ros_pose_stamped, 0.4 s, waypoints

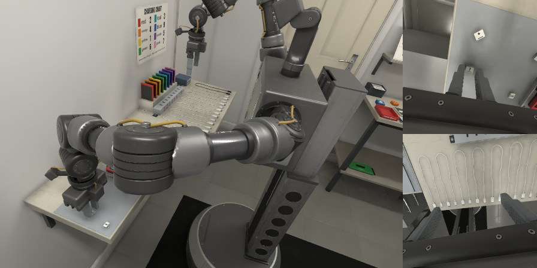R 421 -179 277, 0 0 -100, 0 -100 0, 110. L 539 444 24, 0 0 -100, -10 -99 0, 20. Base. Camera 208 790 645, 10 -80 -59, -97 -22 14
right_pose: {position: {x: 0.4215, y: -0.1787, z: 0.2766}, orientation: {x: -1.000, y: 0.000, z: 0.000, w: 0.000}}
right_gripper: {position: 0.1100}
left_pose: {position: {x: 0.5390, y: 0.4445, z: 0.0244}, orientation: {x: 0.999, y: -0.050, z: 0.001, w: 0.001}}
left_gripper: {position: 0.0204}
base: {forward: 0.0000, left: 0.0000, turn_left: 0.000}

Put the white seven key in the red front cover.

right_pose: {position: {x: 0.4216, y: -0.1786, z: 0.2765}, orientation: {x: -1.000, y: 0.000, z: 0.000, w: 0.000}}
left_pose: {position: {x: 0.5386, y: 0.4447, z: 0.0163}, orientation: {x: 0.999, y: -0.050, z: 0.001, w: 0.001}}
base: {forward: 0.0001, left: 0.0000, turn_left: 0.000}
